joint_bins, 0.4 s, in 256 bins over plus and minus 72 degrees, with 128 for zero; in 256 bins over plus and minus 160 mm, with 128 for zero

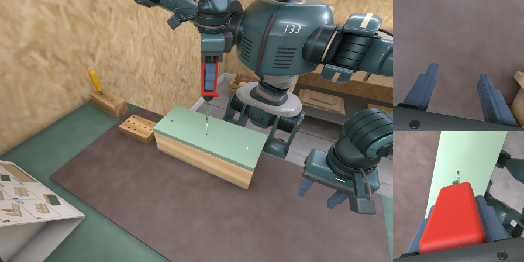R joints 118 22 -90 100 -62 97 132, 381 -40 1180, 0 -2 -100, -79 -61 1, 42. L joints 106 65 -108 113 -85 84 56, 415 298 1008, 0 0 -100, 17 -99 0, 51. Torso joints 434. Base. Camera 750 218 1429, -55 -46 -70, -62 78 -2

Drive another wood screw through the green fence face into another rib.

126 129 126 130 126 125 129 74 128 128 128 128 128 128 128 117 128 128 128 128
